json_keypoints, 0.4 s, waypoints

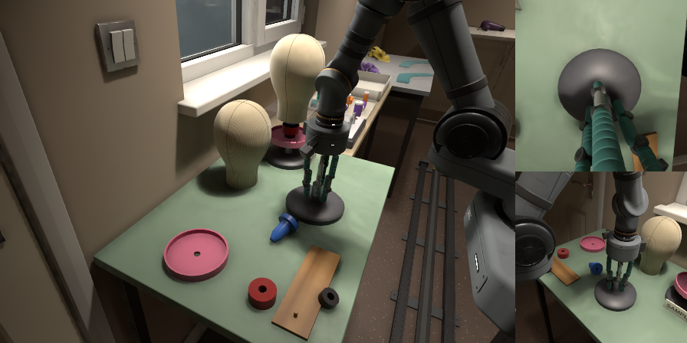R 470 -130 52, 1 -1 -100, -88 -47 0, 39. Camera 335 567 546, 34 -77 -54, -90 -43 4
{"arm": {"points": [468.5, -129.2, 171.5, 495.5, -116.2, 51.6, 443.5, -143.9, 51.4]}}

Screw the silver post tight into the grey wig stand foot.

{"arm": {"points": [468.6, -129.8, 171.6, 476.4, -101.7, 51.5, 462.6, -159.1, 51.7]}}
